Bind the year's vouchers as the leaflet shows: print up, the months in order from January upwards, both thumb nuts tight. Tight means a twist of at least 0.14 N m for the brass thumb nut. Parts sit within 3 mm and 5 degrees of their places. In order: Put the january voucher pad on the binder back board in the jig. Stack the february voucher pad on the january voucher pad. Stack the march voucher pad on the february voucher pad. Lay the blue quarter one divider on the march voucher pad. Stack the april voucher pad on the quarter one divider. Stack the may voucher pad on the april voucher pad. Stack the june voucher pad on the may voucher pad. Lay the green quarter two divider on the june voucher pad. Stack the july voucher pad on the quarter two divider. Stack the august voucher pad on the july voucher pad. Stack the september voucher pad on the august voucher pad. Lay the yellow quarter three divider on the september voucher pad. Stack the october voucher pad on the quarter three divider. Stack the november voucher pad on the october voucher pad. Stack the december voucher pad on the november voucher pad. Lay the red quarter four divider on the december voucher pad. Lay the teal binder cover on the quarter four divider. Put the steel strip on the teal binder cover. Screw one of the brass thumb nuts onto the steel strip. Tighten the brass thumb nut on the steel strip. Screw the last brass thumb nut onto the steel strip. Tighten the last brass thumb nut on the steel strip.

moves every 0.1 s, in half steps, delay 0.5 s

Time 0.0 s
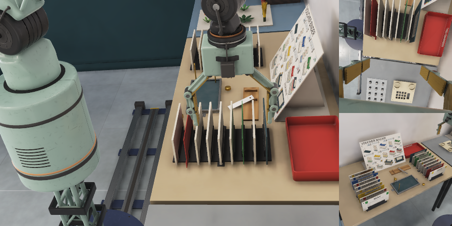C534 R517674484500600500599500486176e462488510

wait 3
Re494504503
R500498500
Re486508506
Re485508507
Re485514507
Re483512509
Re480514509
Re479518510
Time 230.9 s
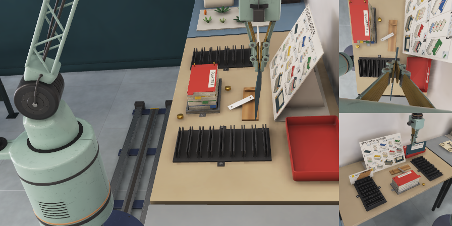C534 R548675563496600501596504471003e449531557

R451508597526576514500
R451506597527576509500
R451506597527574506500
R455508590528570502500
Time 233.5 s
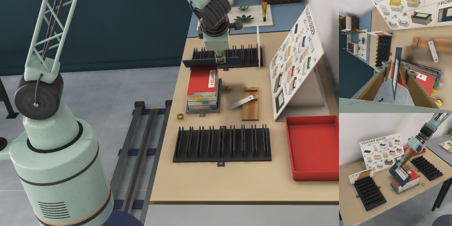C534 R522692620508578563489563423039e447530561

R506544520460500504500
R510534512463500504500
R513524504465498502500
R517522500463498504500
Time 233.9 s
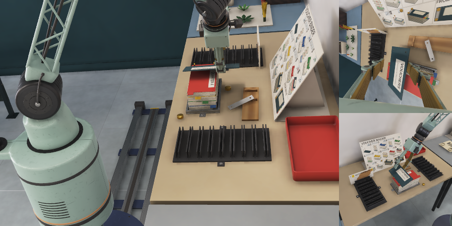C534 R522698622506586550488550415097e447530567

R523522497463496504500
R521514495470498502500
R514508497480500500500
R506504497490500499500
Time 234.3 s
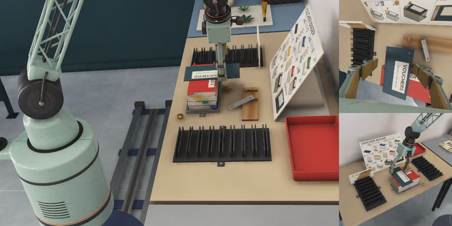C534 R524707625503596527487527405131e450534580

hold
hold
R500500500
R500500500500500500466
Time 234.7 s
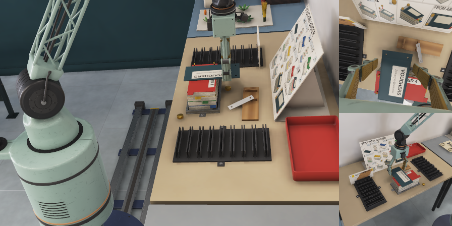C534 R528710625499600504488504401131e455539590

hold
hold
hold
hold
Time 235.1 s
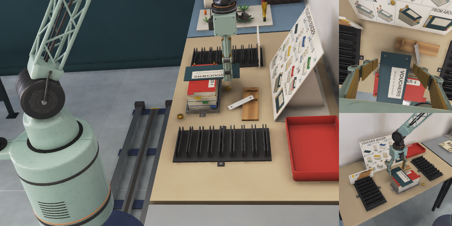C534 R529711624500600500488500401131e455540592

hold
hold
R500490497500494500500
R498478493500488500500
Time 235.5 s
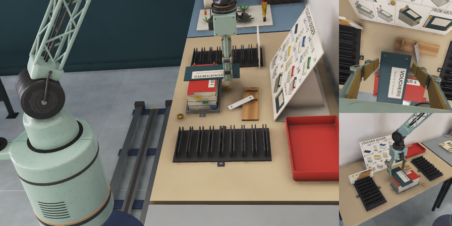C534 R529711624500600500488500401118e455540592

R491468489500470500500
R483468486500452500500
R472480492500436500500
R460494504499428501500
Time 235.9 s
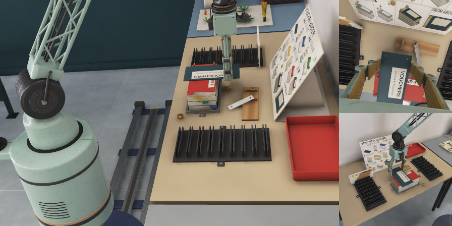C534 R529711624500600500489500401110e455540592

R456502514499424501500
R452500515499424501500
R452502515499424501500
R452502515500424503500
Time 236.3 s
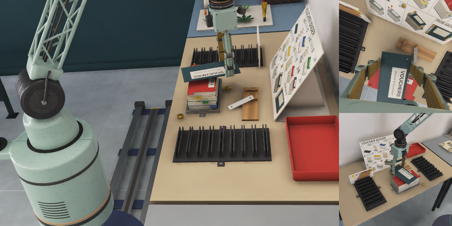C534 R526705622501600500515500401110e451536589

R455502515500426503500
R458502512500430503500
R465502511501442501500
R473502508500458503500
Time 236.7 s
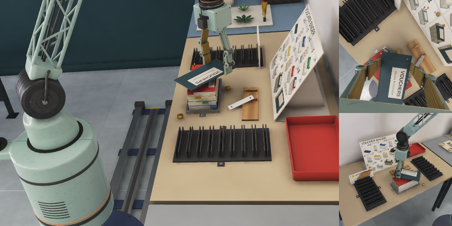C534 R517705624501600500565499424110e445533590

R483498506500472503500
R490498504500482503500
R494500503501490501500
hold
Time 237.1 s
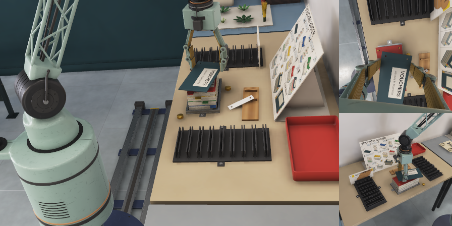C534 R508706627501600500594499466110e440531591

R500500500500500500500
hold
hold
hold
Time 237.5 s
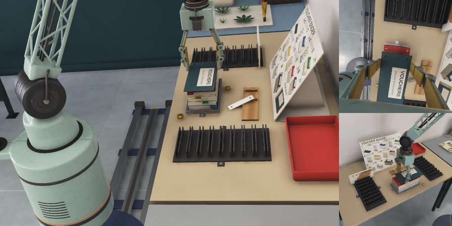C534 R505706628500600500599500485110e438530592

hold
R502500513
R504500528500498500500
R505500535
R505500532500498500500
R503508520500498500500
R502516507
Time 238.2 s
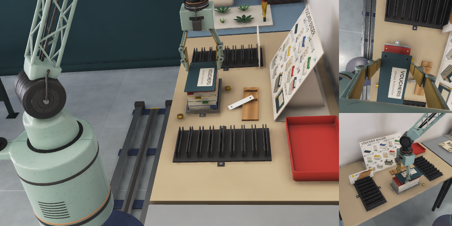C534 R505706629500600500599500486110e438530592

R500522500
R500520500
R500512500
hold
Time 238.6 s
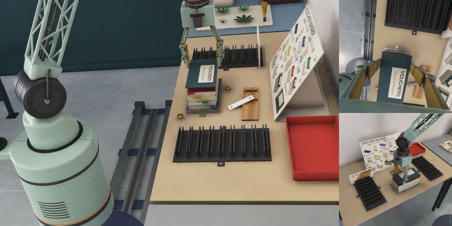C534 R506706635500600500599500487110e439532595

hold
hold
R500480500500500500512
R500462500
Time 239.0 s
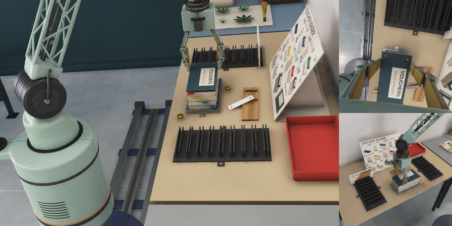C534 R506710635500600500599500488110e442533597

R500464500
hold
hold
hold
